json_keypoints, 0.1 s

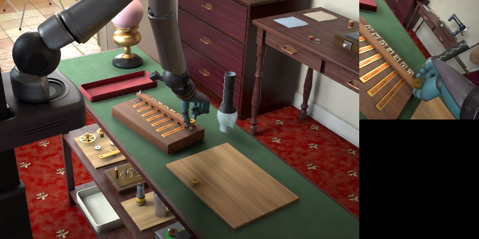R 546 5 84, 0 0 -100, 93 36 0, 18, tips 11 23 125, 19 69 125, 6 44 73, -10 41 65, -21 40 59. Base. Camera -311 -1161 940, 49 71 -51, 83 -56 2
{"arm": {"points": [545.6, 5.5, 203.6, 528.1, -1.9, 83.6, 563.6, 11.7, 83.7], "thumb": [10.9, 23.2, 124.5], "index": [18.8, 68.9, 125.2], "middle": [6.5, 43.6, 73.4], "ring": [-10.0, 40.9, 65.5], "little": [-21.0, 40.1, 59.2]}, "base": [0.0, 0.0, 0.000]}

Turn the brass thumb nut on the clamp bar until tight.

{"arm": {"points": [545.8, 5.2, 203.6, 532.9, -0.4, 83.6, 559.1, 9.6, 83.6], "thumb": [-3.1, 31.2, 124.5], "index": [32.8, 60.9, 125.2], "middle": [6.4, 43.6, 73.4], "ring": [-10.1, 40.9, 64.8], "little": [-20.6, 40.1, 59.3]}, "base": [-0.1, 0.1, 0.000]}
